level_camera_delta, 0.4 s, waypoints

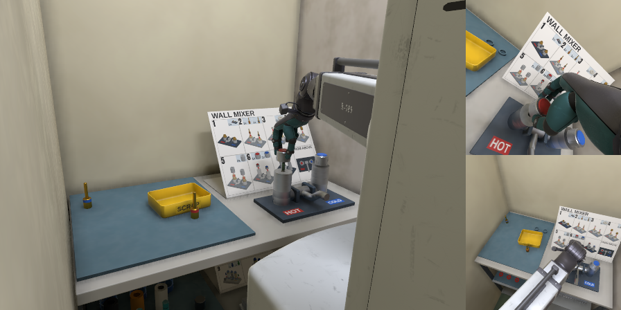R 155 260 927, 0 100 0, -40 0 92, 33, tips 15 23 122, 23 71 123, 6 72 123, -8 29 70, -16 30 61. Base. Camera 433, 1 28 96, 100 -2 0

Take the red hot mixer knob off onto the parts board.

R440490480500500500485t501512497i499495499m500493498r500499496l500500498 B500500500
